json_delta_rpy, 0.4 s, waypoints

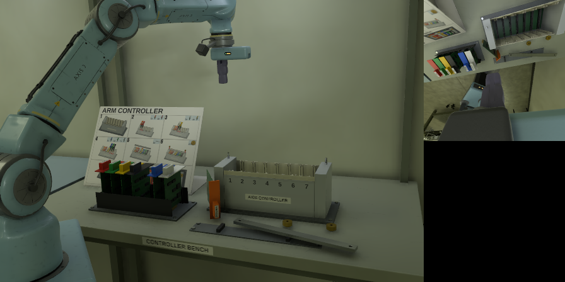R 614 256 379, 1 0 -100, 71 -71 1, 0. Camera 124 -851 482, 36 90 -23, 92 -38 -5

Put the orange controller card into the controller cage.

{"arm": {"position": {"x": -11.4, "y": -17.6, "z": -43.2}, "rotation": {"roll": 11.7, "pitch": 4.0, "yaw": -22.2}, "grip": 0.36}}
